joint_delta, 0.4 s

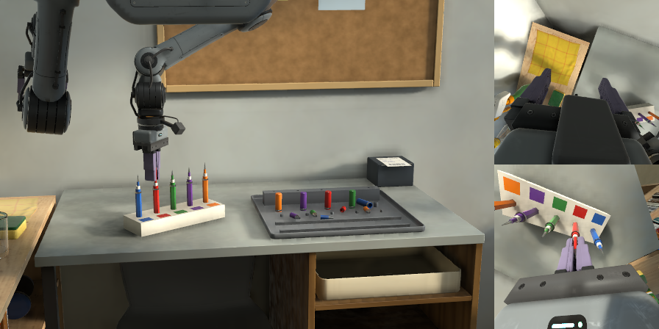R joints 69 -8 -117 79 -62 -16 117, 324 84 138, 0 1 -100, -87 48 1, 8. L joints -2 8 9 122 4 -96 -2, 466 368 326, 40 19 -90, 17 -98 -13, 94. Torso joints 696. Base. Camera -1459 81 579, 96 -13 -23, -14 -99 0

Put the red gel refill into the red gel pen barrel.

R493499496492506498493497 L500500500500500500500500 B500500500
